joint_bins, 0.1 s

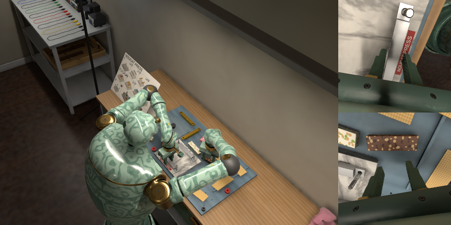R joints 119 21 -123 96 129 -75 57, 495 -105 937, 0 0 -100, 50 -87 0, 42. L joints 105 17 -108 126 111 -88 45, 319 37 912, 0 0 -100, -100 0 0, 32. Torso joints 300. Base. Camera -317 -775 2354, 43 55 -71, 80 -59 2

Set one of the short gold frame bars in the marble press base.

128 128 128 128 128 128 128 98 134 129 131 129 137 127 126 96 128 128 128 128
